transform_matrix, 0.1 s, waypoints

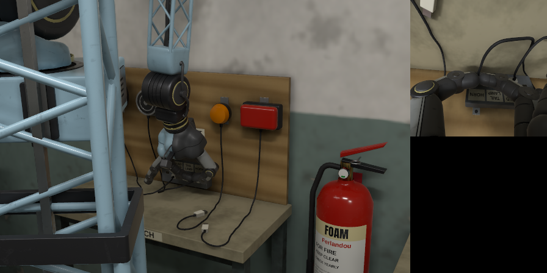R 594 -210 48, 38 -19 -91, 45 89 0, 0, tips 0 -11 156, 30 118 163, 0 10 160, -30 116 164. Camera -628 -245 501, 96 0 -27, 0 -100 -2
matrix: -0.810 0.451 0.375 0.594 0.409 0.893 -0.189 -0.210 -0.420 0.000 -0.907 0.048; gripper: 0.000; thumb: 0.000 -0.011 0.156; index: 0.030 0.118 0.163; middle: 0.000 0.010 0.160; ring: -0.030 0.116 0.164

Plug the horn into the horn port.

matrix: -0.817 0.440 0.372 0.568 0.402 0.898 -0.179 -0.206 -0.413 0.003 -0.911 0.070; gripper: 0.016; thumb: 0.000 -0.022 0.158; index: 0.030 0.125 0.157; middle: 0.000 0.019 0.160; ring: -0.030 0.122 0.159
